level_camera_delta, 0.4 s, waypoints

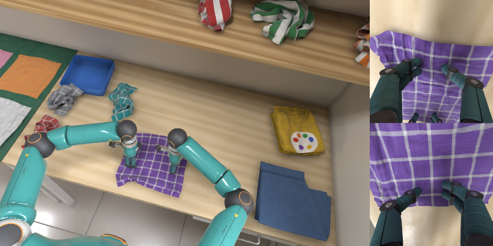R 17 1040 443, -1 100 0, 18 0 98, 40, tips 0 -29 146, 12 28 147, -12 28 147. L -163 1041 469, -1 100 -2, 8 2 100, 39, tips 0 29 145, 12 -28 147, -12 -28 147. Base. Camera 1842, 5 84 53, 100 -6 0

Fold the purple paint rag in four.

R500507500500500500499t500500500i500500500m500500500 L500507500500500500501t500501500i500499500m500500500 B500500500
